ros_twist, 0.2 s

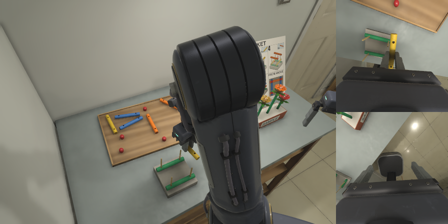R 441 -58 1049, 0 0 -100, 0 -100 0, 110. L 301 354 951, 1 0 -100, 80 -60 1, 15. Base. Camera -128 320 1557, 67 17 -72, 28 -96 4

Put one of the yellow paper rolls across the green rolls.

right_twist: {linear: {x: 0.000, y: 0.000, z: 0.000}, angular: {x: 0.00, y: 0.00, z: 0.00}}
right_gripper: {position: 0.110}
left_twist: {linear: {x: -0.099, y: -0.022, z: -0.025}, angular: {x: 0.00, y: 0.02, z: -0.50}}
left_gripper: {position: 0.012}
cmd_vel: {linear: {x: 0.000, y: 0.000}, angular: {z: 0.00}}
